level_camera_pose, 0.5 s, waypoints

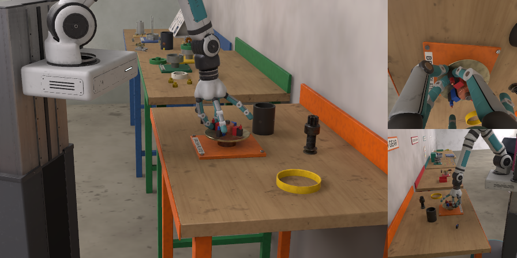R 71 524 1594, 13 99 -1, 75 -10 -65, 157, tips 0 -26 146, 13 -5 148, 68 94 130, -69 95 129, -10 -4 147. Base. Camera 595, 0 32 95, 100 -1 0
R518631649513599499575490435157t500500500i500500500m500500500r500500500l500500500 B500500500

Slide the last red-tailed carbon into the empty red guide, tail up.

R519631648513599499575490435158i490500495m501501499l511501494 B500499500
